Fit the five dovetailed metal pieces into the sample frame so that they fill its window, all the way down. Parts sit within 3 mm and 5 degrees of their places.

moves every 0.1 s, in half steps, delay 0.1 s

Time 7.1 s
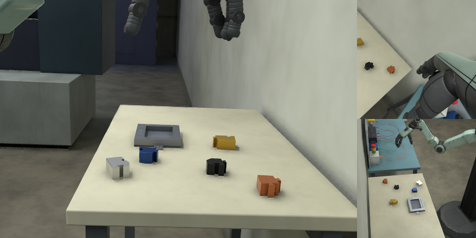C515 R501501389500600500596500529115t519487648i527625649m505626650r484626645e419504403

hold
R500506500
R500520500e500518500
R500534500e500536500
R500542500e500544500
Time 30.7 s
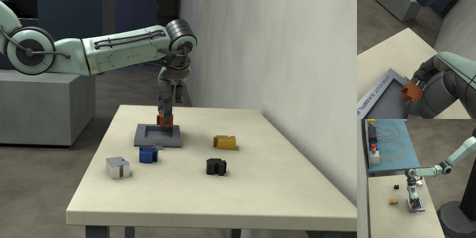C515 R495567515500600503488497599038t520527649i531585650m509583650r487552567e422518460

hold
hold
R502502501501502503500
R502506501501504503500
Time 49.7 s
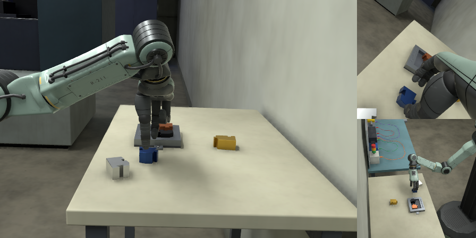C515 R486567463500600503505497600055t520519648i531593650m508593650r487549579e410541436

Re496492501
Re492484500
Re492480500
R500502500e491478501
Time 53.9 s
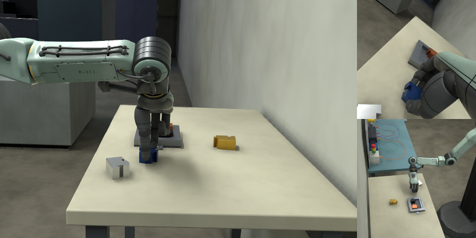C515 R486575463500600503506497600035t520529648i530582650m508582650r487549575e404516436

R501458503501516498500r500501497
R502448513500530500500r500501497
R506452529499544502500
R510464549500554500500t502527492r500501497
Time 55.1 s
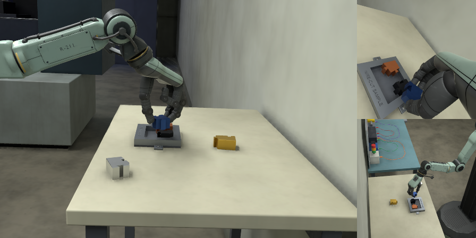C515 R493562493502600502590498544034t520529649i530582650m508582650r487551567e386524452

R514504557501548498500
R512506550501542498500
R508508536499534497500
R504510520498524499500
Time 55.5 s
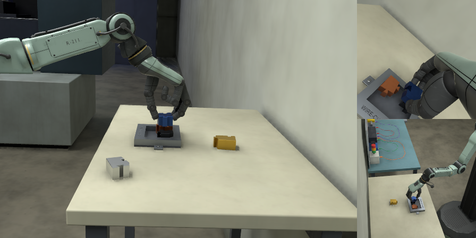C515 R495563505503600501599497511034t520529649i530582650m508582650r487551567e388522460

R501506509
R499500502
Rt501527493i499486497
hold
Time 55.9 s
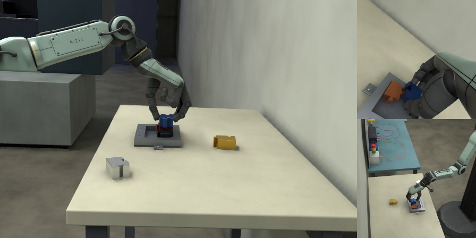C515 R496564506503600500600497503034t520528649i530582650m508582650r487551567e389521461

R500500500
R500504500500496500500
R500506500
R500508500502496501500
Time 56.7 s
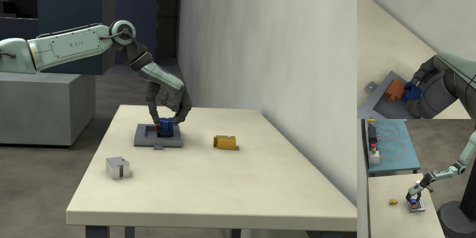C515 R496567506503600501600497506034t519528649i531582650m508581650r487551567e388522461

R498512499
R500510500
R500512500
R500510500
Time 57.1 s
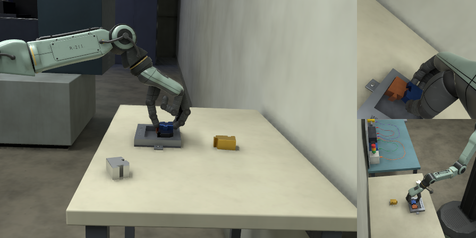C515 R496571506503600501600497506034t519528649i531582650m508581650r487551567e388522461

R500508500
hold
R500498500t501528492m500487496
hold
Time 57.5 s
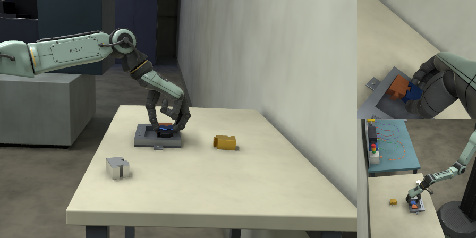C515 R496573506502600501600498506034t519528649i531582650m508581650r487551567e388522461

hold
R500500500t501518496i499491498m500491497
Rt500504499i500498499m500498499
Rt500499500i500501500m499500500
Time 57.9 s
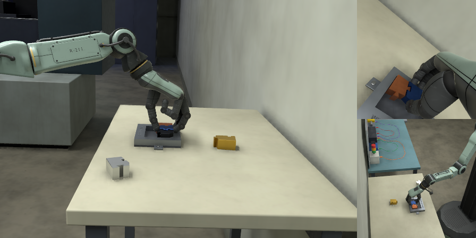C515 R496573506503600501600497506035t519528649i531582650m508582650r487551567e388522461

Rm500501500
Ri500501500m500501500
Rt500500499i500501500m500501500
Rt500497500i500504500m500504500
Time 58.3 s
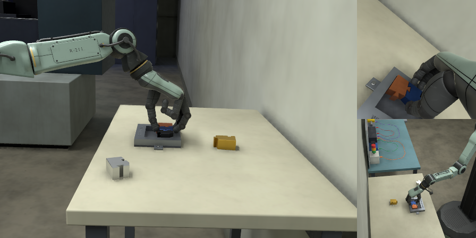C515 R496572506503600501600497506039t519526649i531584650m508583650r487551567e388522461

Rt500494500i500507500m500507500r500498505
Rt501491500i500509500m500510499r500497507
Rt500491500i500510500m500511500r500498509
Rt500490500i500511500m500511500r500499507
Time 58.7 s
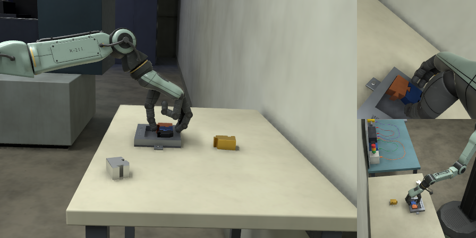C515 R496573506503600501600497506057t519517649i531593650m508593650r487549574e388522461

Rt500491500i500511500m500510500r500500505
Rr500500503
hold
Rr500500501
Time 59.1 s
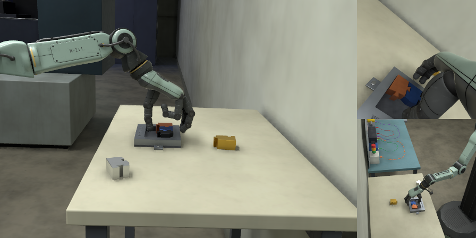C515 R496573506503600501600497506076t519508649i531604650m508603650r487548579e388522461

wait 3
R500498500
hold
R500494500
R502476501
R511460497
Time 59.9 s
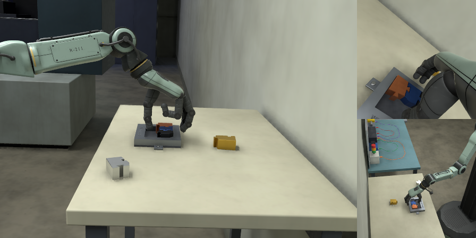C515 R496570507503600501600497506076t519508649i531604650m508603650r487548580e388522461

R537460489500502500500
R565470479
R588482473499502502500
R598494470499504502500
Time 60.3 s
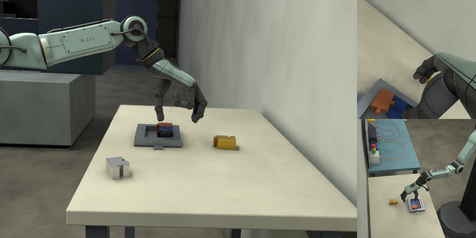C515 R509564503502600500600498505076t519508649i531604650m508603650r487548580e399515462

R595498471
R586502473499502497500
R575504475
R563506480501502498500
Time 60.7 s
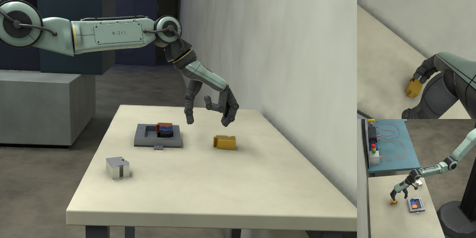C515 R528564497501600500600499503076t519508649i531604650m508603650r487548580e416502463

R548512486
R534518492501502498500
R518516495
R507506498
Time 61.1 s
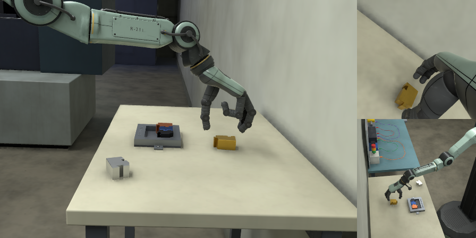C515 R536567494501600500600499502076t519508649i531604650m508603650r487548580e425492464

hold
hold
R500518500
R500534500
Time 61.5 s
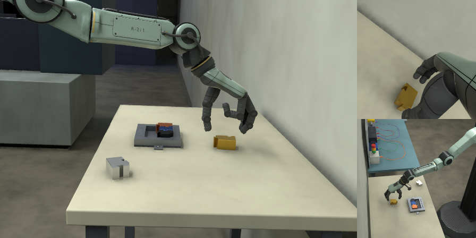C515 R537569494502600500600498502076t519508649i531604650m508603650r487548580e426491464

R500536500
R500528500
R500514500
hold
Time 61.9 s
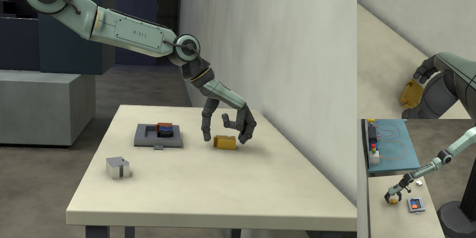C515 R537575494502600500600498502076t519508649i531604650m508603650r487548580e429487465

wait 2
Rt500502500i500499500m500498500
Rt500506500i500496500m500495500
Rt500509500i500492500m500491500
Rt500511500i500490500m500489500
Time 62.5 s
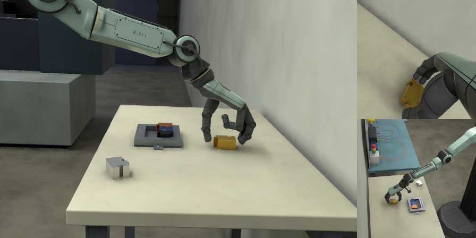C515 R537575494502600500600498502067t519513649i531600650m508599650r487548580e429487465

Rt500511500i500489500m500489500
Rt500510500i500489500m500495500
Rt500502499i499498499m500498499
Rt501513498i499494499m500494498r500500497
Rt502523496i498489498m500489497r500500496
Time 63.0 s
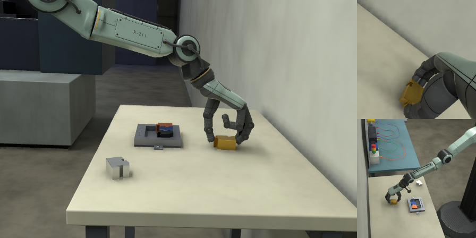C515 R537575494502600500600498502056t519518649i531594650m508592650r487548579e429487465

Rt502526495i499487498m499488496
Rt502527495i499485498m499486497r500500497
R500496500i499484498r500500497
R500490500r500500497
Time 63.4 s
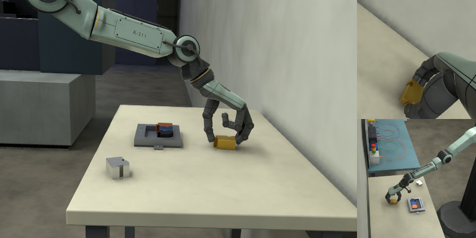C515 R537575494502600500600498502054t519520648i531593650m508591650r487549575e429487465

R502474501500506500500m500486496r500501497
R499454502501514498500t502528494i499486497r500501497
R484448503501526498500
R467450504500538500500r500501497
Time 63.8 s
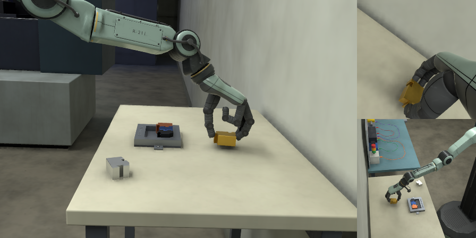C515 R536569494502600500600498494054t519519649i531593650m508591650r487549571e423494465

R449460509498548499500
R432470510498558499500
R417484512499562502500i499486498r500501498
R415488511499562502500
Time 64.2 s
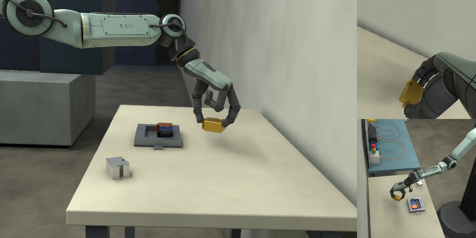C515 R524562496503600500590498457054t519519649i531593650m508591650r487550569e413502470

R415494511497562501500
R415498511497564501500
R417500512497564503500
R419500512499562504500
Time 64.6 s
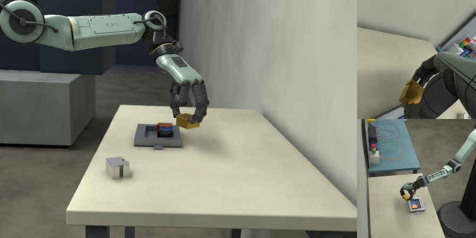C515 R505562498503600499560498420054t519519649i531593650m508591650r487551567e408504477

R426502510499556502500
R435504507499548502500
R450506505499538504500
R467508504499528504500
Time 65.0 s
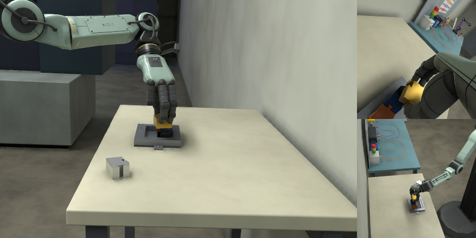C515 R490563500502600498524498403054t519519649i531593650m508591650r487551567e406503481

R482508503499516502500
R493502502499506502500
hold
hold
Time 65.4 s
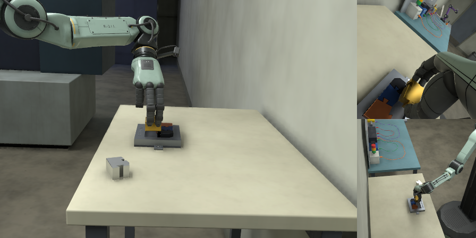C515 R486565501500600498514498401054t519519649i531593650m508591650r487551567e407502482

R499498497t503528494r500501500
R501500498501502503500
R500504500
R500504500
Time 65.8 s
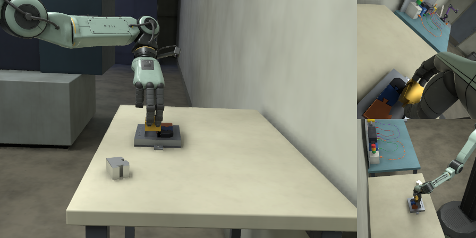C515 R486565500499600498513499401054t520519649i531593650m508591650r487552567e408501482

R498508499
R498510499
R500510500
R502508501
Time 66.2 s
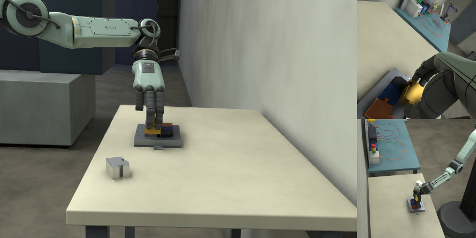C515 R486568500499600498513499401054t520519649i531593650m508591650r487552567e408500482

R500508500
R498510499501502498500
R498512499
R500512500
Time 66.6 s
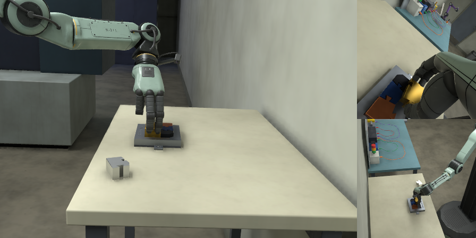C515 R486571500499600499512499401054t520519649i531593650m508591650r487552567e409500483

R500506500
hold
hold
hold
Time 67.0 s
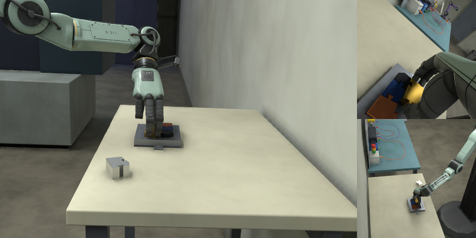C515 R486573500500600499513499401054t520519649i531593650m508591650r487552567e409500483

hold
R500500500t501514498i499493499m500493498
Rt501500500i500499500m500499500
Rt500499500i500501500m500501500
hold
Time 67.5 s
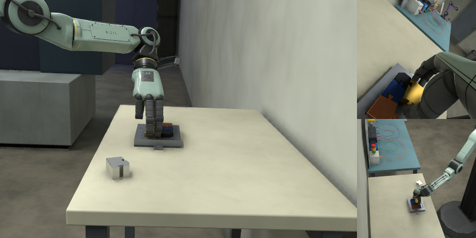C515 R486573500500600498512499401057t520517649i531594650m509591650r487552567e409500483

Rt500501500i500501500m500501500
Rt500500499i500501500m500501500
Rt500496500i500505500m500505500r500500501
Rt500492500i500508500m500509500r500498505
Rm500509500r500498506
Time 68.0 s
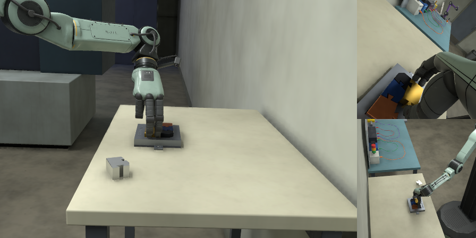C515 R486573500500600499512499401062t520515648i531597650m509595650r487552568e409500483

Rt500496500r500499506
Ri500501500r500499507
Rt500501500r500499506
Rr500498505
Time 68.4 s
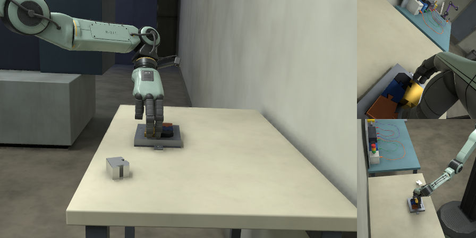C515 R486573500500600499512499401074t520509649i531602650m509602650r487550576e409500483

hold
hold
R500498500
R499486497
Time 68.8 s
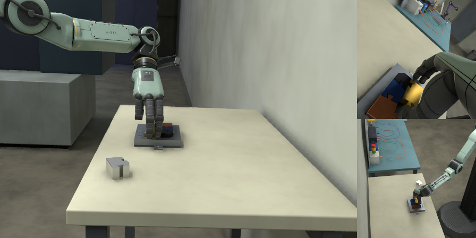C515 R486572500500600499512499401073t520510649i531602650m509602650r487548580e409500483

R497468495
R494462479500496500500
R489470457498492499500
R484478438497488501500
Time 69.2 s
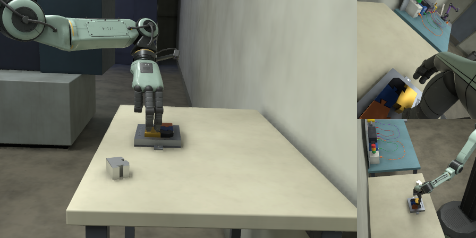C515 R485565496500600498516498401073t520510649i531602650m509602650r487548580e404506478

R480486424497486501500
R478492411498484499500
R474498402498482499500
R471500392498480499500
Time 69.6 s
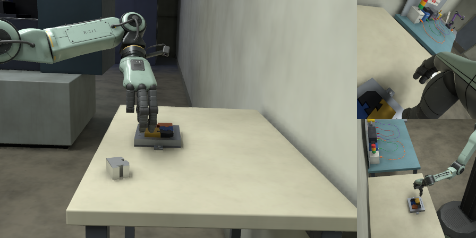C515 R480563477500600498528498404073t520510649i531602650m509602650r487548580e393518465

R468502387498480499500
R470504388496480499500
R474506397496482499500
R475510412496484499500
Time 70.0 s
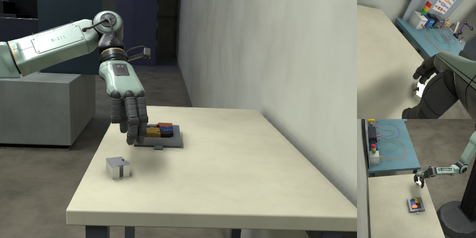C515 R474564453501600497542497409073t520510649i531602650m509602650r487548580e378527451

R481514433498488499500
R487518454498492499500
R494516473498494499500
R497508489
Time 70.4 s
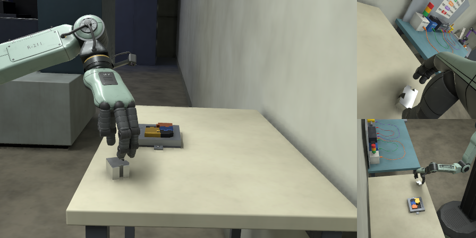C515 R471567442502600496549496413073t520510649i531602650m509602650r487548580e370530446

hold
hold
hold
R500518500
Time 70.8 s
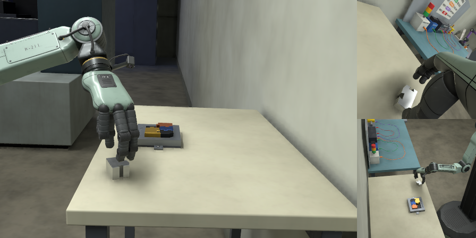C515 R471567442502600496549496413073t520510649i531602650m509602650r487548580e370530446

R500534500
R500536500
R500528500
R500516500
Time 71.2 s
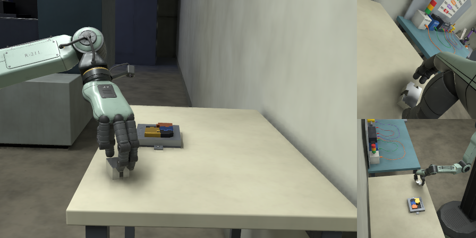C515 R471574442502600496549496413073t520510649i531602650m509602650r487548580e369530446

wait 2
Rt500502500i500498500m500498500
Rt500506500i500495500m500494500
R500502500t500509500i500491500m500491500
Rt500511500i500490500m500489500
